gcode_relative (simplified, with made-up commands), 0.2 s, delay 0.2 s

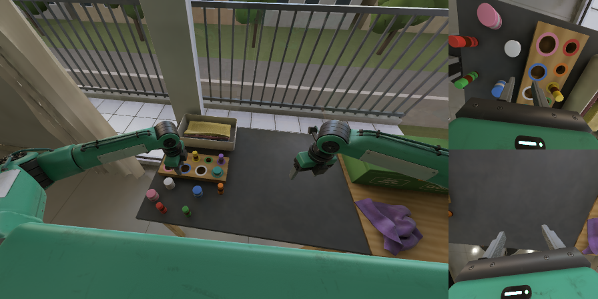R 456 -261 180, 0 0 -100, 23 -97 0, 80. L 486 229 110, 0 0 -100, 100 1 0, 37. Base. Head 5 52. Camera 130 6 722, 61 5 -79, 9 -100 0

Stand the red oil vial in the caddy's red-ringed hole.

T1 G91 G1 X-0.2 Y0.3 Z0.2
T2 G91 G1 X-31.4 Y11.6 Z-0.4 A-0.1 B-0.2 C0.0 S41.9
